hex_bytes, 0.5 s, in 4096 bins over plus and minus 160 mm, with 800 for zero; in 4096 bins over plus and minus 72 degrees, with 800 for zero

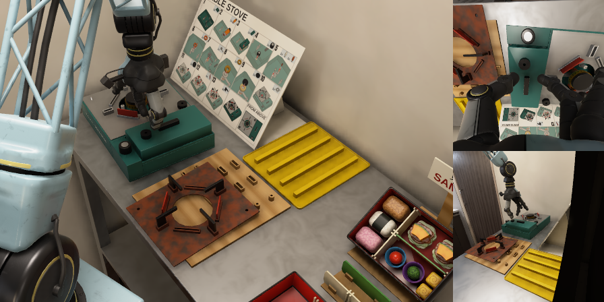R -188 824 1023, 1 100 0, -54 0 84, 36, tips 0 -31 175, 30 124 157, 0 28 178, -30 117 164. Camera 969, 0 68 74, 100 -1 0

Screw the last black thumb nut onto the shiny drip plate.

8FE78880E7FB801620C3080080080080080080080080080080082A7DC
